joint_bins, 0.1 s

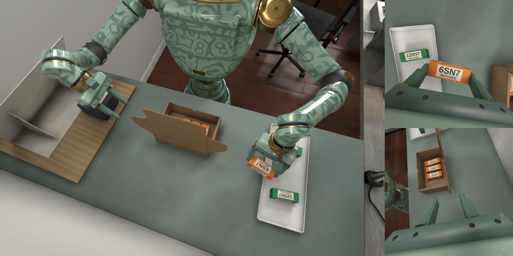R joints 63 31 -25 95 138 -138 11, 512 -166 228, 0 58 -82, 100 1 1, 50. L joints 58 59 -42 104 104 -111 53, 520 352 130, 27 -6 -96, -28 -96 -1, 91. Torso joints 323. Base. Camera 765 210 820, -40 -17 -90, -33 94 -4

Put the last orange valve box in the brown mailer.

128 128 128 128 128 128 128 116 124 133 129 143 134 130 120 207 128 128 128 128
